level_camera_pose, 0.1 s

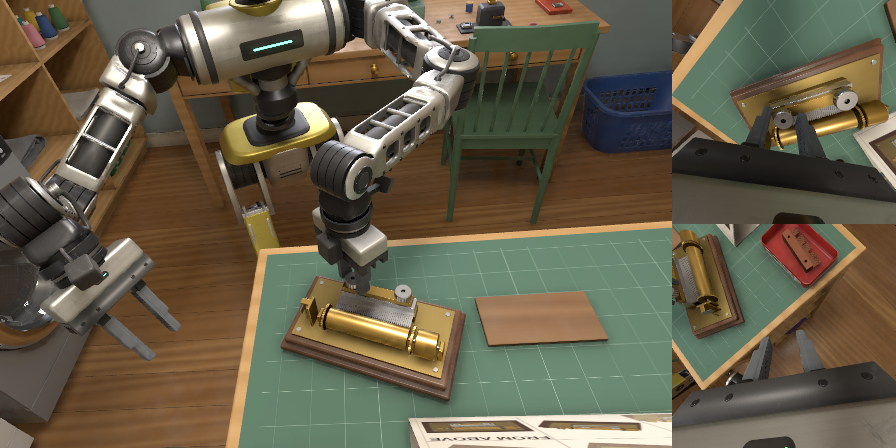R -274 452 280, 44 87 -24, -48 0 -88, 35. L -23 516 406, 0 100 0, 60 0 -80, 34. Base. Camera 1413, -7 70 71, 100 10 0
R432613320544587476452500412035 L494629351500600500560500420034 B500500500

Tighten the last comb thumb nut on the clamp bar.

hold
